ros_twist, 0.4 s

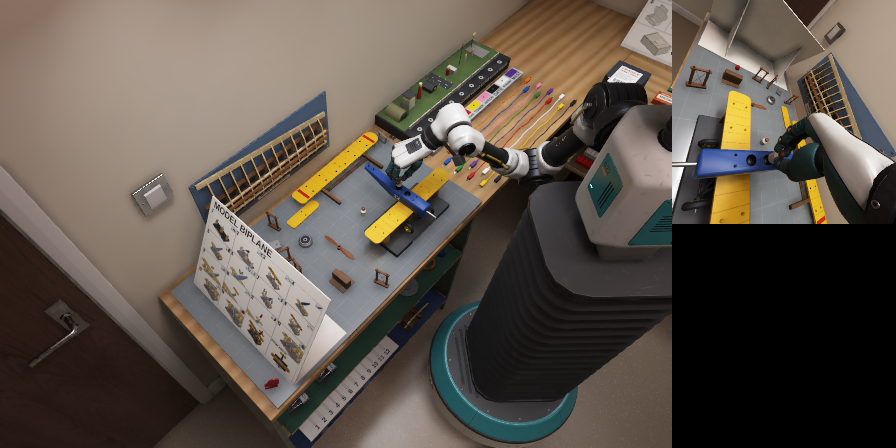R 437 -265 1026, 13 -8 -99, 96 27 11, 4, tips 15 39 124, 24 58 125, 7 59 126, -10 41 59, -22 41 53. Base. Camera 583 605 2071, 3 -57 -82, -100 0 -4

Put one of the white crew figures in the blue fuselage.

twist: {linear: {x: 0.000, y: 0.000, z: -0.001}, angular: {x: 0.00, y: 0.00, z: 0.00}}
gripper: {position: 0.000}
thumb: {thumb_x: 0.001, thumb_y: -0.002, thumb_z: 0.002}
index: {index_x: 0.000, index_y: 0.000, index_z: 0.000}
middle: {middle_x: -0.002, middle_y: 0.000, middle_z: -0.002}
ring: {ring_x: 0.000, ring_y: 0.000, ring_z: 0.000}
little: {little_x: 0.000, little_y: 0.000, little_z: 0.000}
cmd_vel: {linear: {x: 0.000, y: 0.000}, angular: {z: 0.000}}
